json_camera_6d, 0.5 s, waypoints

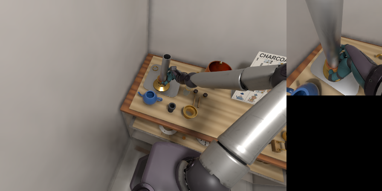R 126 -110 850, -61 32 73, 19 -83 53, 38, tips 15 10 114, 15 80 113, 6 45 64, -10 42 58, -21 41 52. Base. Camera 765, 0 -51 -86
{"arm": {"position": [0.126, -0.110, 0.850], "rotation": [-0.770, -0.459, -0.444, 0.191, -0.829, 0.526], "gripper": 0.038, "thumb": [0.015, 0.010, 0.114], "index": [0.015, 0.080, 0.113], "middle": [0.006, 0.045, 0.064], "ring": [-0.010, 0.042, 0.058], "little": [-0.021, 0.041, 0.052]}, "base": [0.000, 0.000, 0.000]}

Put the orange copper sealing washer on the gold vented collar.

{"arm": {"position": [0.128, -0.119, 0.834], "rotation": [-0.771, -0.459, -0.441, 0.190, -0.827, 0.529], "gripper": 0.040, "thumb": [0.015, 0.009, 0.115], "index": [0.015, 0.086, 0.117], "middle": [0.007, 0.044, 0.065], "ring": [-0.010, 0.042, 0.058], "little": [-0.021, 0.040, 0.053]}, "base": [0.000, 0.000, 0.000]}
